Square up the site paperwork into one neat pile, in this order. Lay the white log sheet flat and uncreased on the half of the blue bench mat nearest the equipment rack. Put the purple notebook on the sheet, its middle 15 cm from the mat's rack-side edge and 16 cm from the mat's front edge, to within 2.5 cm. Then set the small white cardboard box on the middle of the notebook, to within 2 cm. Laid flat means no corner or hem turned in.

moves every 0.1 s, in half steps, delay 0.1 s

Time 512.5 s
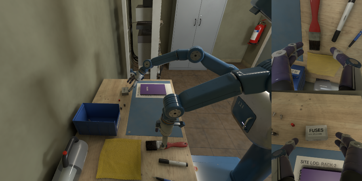C536 R483652485436577497494499600101t500440646i512558647m488559647e599580464 L524639353485598513499513401073t500546646i512456647m488456646e614548337

L499468492501500508500
L502488498
hold
hold
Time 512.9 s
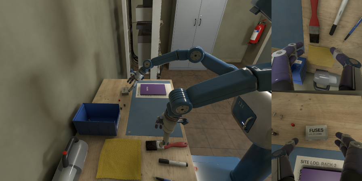C536 R483652485436577497494499600101t500440646i512558647m488559647e599580464 L523633352480597514498514401072t500545646i512456647m488456646e616547336

hold
R504502499t500504500i500499500m500498500
R500510500t500507501i500496501m500495501
R494528497t500503500i500499500m500498500
R490538496t500504500i500497500m500497500
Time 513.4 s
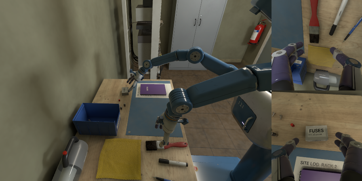C536 R482653485436577497494499600097t500443646i512558647m488557647e598582464 L524633352480597514498514401072t500545646i512456647m488456646e616547336

R491540495498500498500t500506500i500495500m500495500
R497534495t500497500i500501500m500501500
R505530495i500502500
R511526494
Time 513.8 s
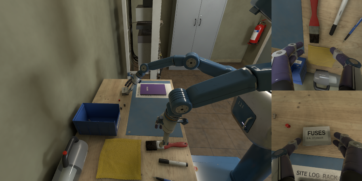C536 R477660485437577497494499600089t500448646i512554647m488553647e593591462 L523633352480597514498514401072t500545646i512456647m488456646e616547336

R517520493t500498499
R519518493
R521514493499500496500
hold
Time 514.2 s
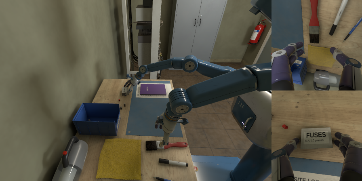C536 R475663485436577497494499600096t500443646i512556647m488556647e591596462 L523633352480597514498514401072t500545646i512456647m488456646e616547336

hold
Rt500507500i500495499m500495499
Rt500513500i500489499m500489499
Ri500489500m500489500
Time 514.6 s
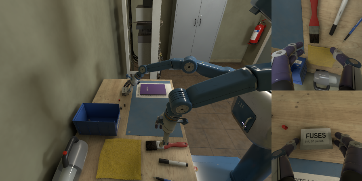C536 R475663485437577497494499600095t500444645i512556647m488555647e591597461 L523633352480597514498514401072t500545646i512456647m488456646e616547336

Ri500488500m500487500
Rt500498500i500493500m500493500
Rt500496500i500499500m500498500
R528514490t500502500i500498500m500498500
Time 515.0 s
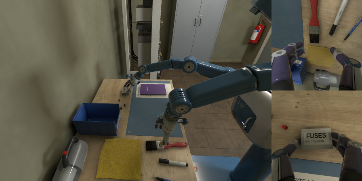C536 R475663485436577497494499600077t500451645i512545647m488545646e591597461 L523633352480597514498514401072t500545646i512456647m488456646e616547336

Rt500507500i500497500m500497500
Ri500496500m500498500
Rt500511500i500490500m500493500
hold
Rm500492500
hold
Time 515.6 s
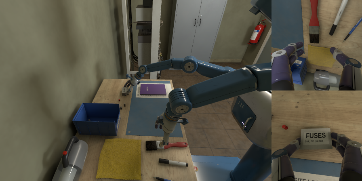C536 R475663485436577497494499600075t500452645i512544647m488543647e591596461 L523633352480597514498514401072t500545646i512456647m488456646e616547336

hold
hold
hold
R528514492
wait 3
R528510492
R530504492
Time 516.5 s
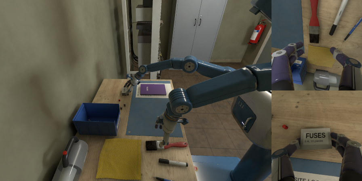C536 R475663485436577497494499600075t500452645i512543647m488543647e591596461 L523633352480597514498514401072t500545646i512456647m488456646e616547336

R533490495500502498500
R539478498
R547466499500502500500
R556462503
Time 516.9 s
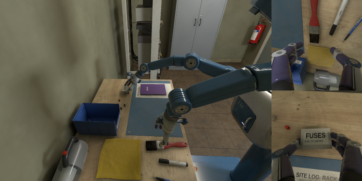C536 R477658485436577498495498600075t500452645i512543647m488543647e594589462 L523633352480597514499514401072t500545646i512456647m488456646e616547336

R570472505500502498500
R580480506500504498500
R584484509500506500500
R588490510500506498500
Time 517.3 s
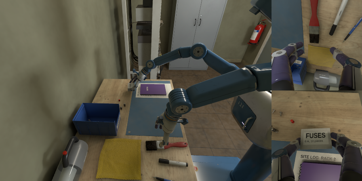C536 R490652486435576499496498600075t500452645i512543647m488543647e604573466 L523633352480597514498514401072t500545646i512456647m488456646e616547336

R591492512498506498500
R593492512498506498500
R594492510501506496500
R596496509501506496500
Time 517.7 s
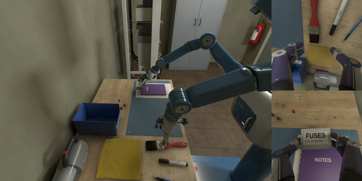C536 R507650487435576500500500600075t500452645i512543647m488543647e619564475 L523633352480597514498514401072t500545646i512456647m488456646e616547336

R590502508501506496500
R586510507501506496500
R580516508503506496500
R571518509
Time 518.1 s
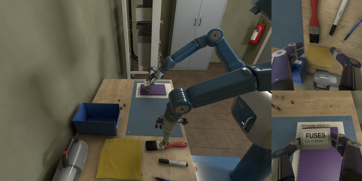C536 R523651488436577502503500600075t500452645i512543647m488543647e635563486 L523633352480597514498514401072t500545646i512456647m488456646e616547336

R558516505
R542512502500502498500
R526506500
hold
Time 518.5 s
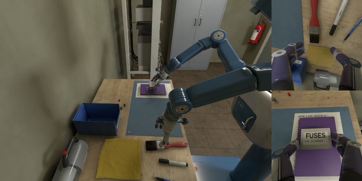C536 R532653490437577504505499600075t500452645i512543647m488543647e645568496 L524633352480597514498514401072t500545646i512456647m488456646e616547336

hold
hold
R514506500500502500500
R514510500
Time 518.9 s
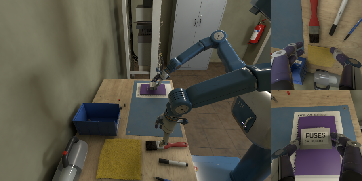C536 R533654490437578504505499600075t500452645i512543647m488543647e645569496 L523633352480597514498514401072t500545646i512456647m488456646e616547336

R514516500
R514520500
R514520500500502500500
R514516500
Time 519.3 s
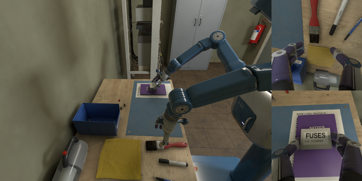C536 R533656490437577504506499600075t500452645i512543647m488543647e644570496 L523633352480597514498514401072t500545646i512456647m488456646e616547336

R514512498
R512508500t500507500i500494500m500495500
R512504500t500502500i500498500m500498500
R514504500500500500500t500499500i500501500m500501500
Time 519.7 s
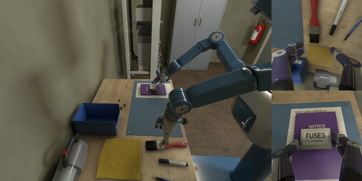C536 R533659490437577505507499600075t500451645i512543647m488543646e643570496 L523633352480597514498514401072t500545646i512456647m488456646e616547336

R512502500t500497500i500503500m500503500
Rt500495500i500505500m500505500
Rt500489500i500513500m500515500 L504498501
Rt500491500i500511500m500517500
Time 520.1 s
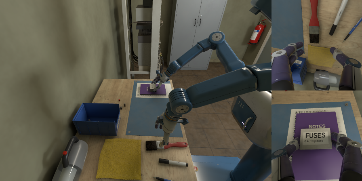C536 R533659490436577505506499600080t500448645i512546647m488545646e643571497 L523633352480597514498514401072t500545646i512456647m488456646e616547336

Rt500496500m500516499
Rm500510499
Rm500505499
Rt500501500m500497500
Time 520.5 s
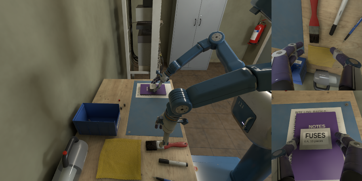C536 R533659490436577505506499600102t500441646i512557647m488564646e643571497 L523633352480597514498514401072t500545646i512456647m488456646e616547336

Rm500494501
Rm500494501
hold
Rm500498500
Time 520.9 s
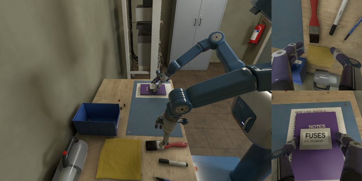C536 R533659490436577505506499600098t500442646i512557647m488559647e643571497 L523633352480597514498514401072t500545646i512456647m488456646e616547336

R514500500
R516494500m500499500
R518484499
R522468499500502498500
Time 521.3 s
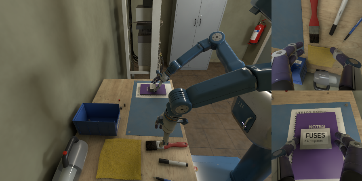C536 R533657490436577505506499600098t500442646i512557647m488557647e645571497 L523633352480597514498514401072t500545646i512456647m488456646e616547336

R528450500501502496500t500493500i500507500m500506500
R533434499499502492500t500486500i500515500m500514500
R537422498498502490500t500487501i500515500m500514500
R537412498496502485500i500511499m500511499
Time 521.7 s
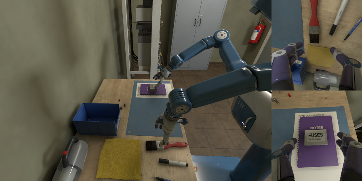C536 R537646490439579506508499600117t500432646i512567647m488567647e650568497 L523633352480597514498514401072t500545646i512456647m488456646e616547336

R527420498497502481500t500495500m500505500
R517438497499502482500t500497499
R512462498500502486500
R512482500
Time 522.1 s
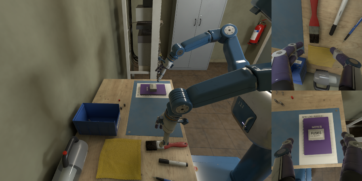C536 R540630489450586506509498600126t500426646i512574646m488575647e652557487 L523633351480597514499514401072t500545646i512456647m488456646e616547336

R512494504498500498500
R512500504
hold
hold
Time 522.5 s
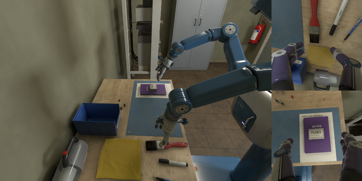C536 R540629489450587505509499600126t500425645i512574646m488574647e652556487 L523633352480597514498514401072t500545646i512456647m488456646e616547336

hold
hold
hold
hold
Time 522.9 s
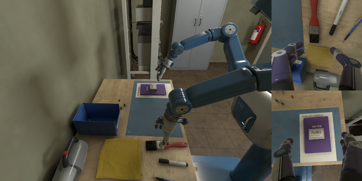C536 R540629489450587505509499600126t500425645i512574646m488574647e652556487 L523633352480597514498514401072t500545646i512456647m488456646e616547336

hold
hold
hold
hold
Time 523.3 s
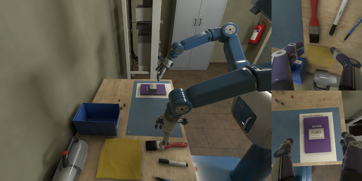C536 R540629489450587505509499600126t500425645i512574646m488574647e652556487 L523633352480597514498514401072t500545646i512456647m488456646e616547336

hold
hold
hold
hold
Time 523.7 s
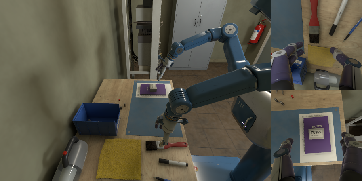C536 R540629489450587505509499600126t500425645i512574646m488574647e652556487 L523633352480597514498514401072t500545646i512456647m488456646e616547336

done
